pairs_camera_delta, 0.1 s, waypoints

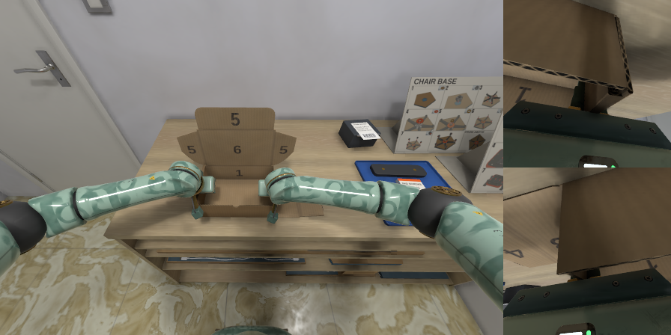R 76 76 658, 0 15 99, -100 1 0, 2. L -168 74 660, 0 21 98, -100 1 0, 10. Base. Head 0 48. Camera 566, 0 -67 -74

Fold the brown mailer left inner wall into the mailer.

R: position x=+1 y=+4 z=+5 rotation rx=+0.2 ry=-0.4 rz=-0.1 grip=-2 | L: position x=+0 y=+6 z=+10 rotation rx=+0.7 ry=+0.1 rz=-0.1 grip=-1 | base forward=+0 left=+1 turn_left=+0.0 | head pan=-0.4 tilt=+0.1
